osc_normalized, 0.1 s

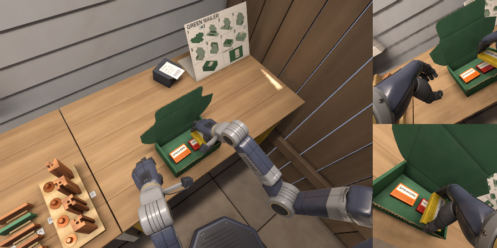R 543 29 102, -1 -1 -100, 97 23 -1, 91, tips 15 -6 124, 21 100 126, 4 100 125, -12 100 122, -28 98 105. L 454 257 184, 20 -23 -95, -97 -15 -17, 39, tips 15 -20 124, 21 -74 125, 4 -74 125, -12 -75 122, -27 -77 109. Base. Camera 228 298 896, 44 -26 -86, -40 -91 7

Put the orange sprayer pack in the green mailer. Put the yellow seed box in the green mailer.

[0.033, 0.007, -0.075, 0.000, 0.000, 0.000, -0.60, 0.000, 0.000, 0.000, 0.000, 0.000, 0.000, 0.000, 0.000, 0.000, 0.000, 0.000, 0.000, 0.000, 0.000, 0.000, 0.000, 0.000, 0.000, 0.000, 0.000, 0.000, 0.19, 0.000, 0.000, 0.000, 0.000, 0.000, 0.000, 0.000, 0.000, 0.000, 0.000, 0.000, 0.000, 0.000, 0.000, 0.000, 0.000, 0.000, 0.000]
